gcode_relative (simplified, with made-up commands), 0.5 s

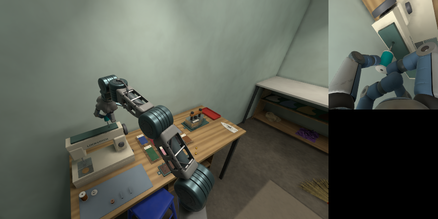R 746 142 362, 47 20 -86, -33 94 3, 23, tips 0 -21 157, 21 0 124, 0 21 159, 23 0 98. Base. Camera 20 122 805, 75 -38 -54, -45 -89 0

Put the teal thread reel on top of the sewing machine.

G91 G1 X0.1 Y0.1 Z-31.9 A0.0 B0.0 C0.0 S7.8
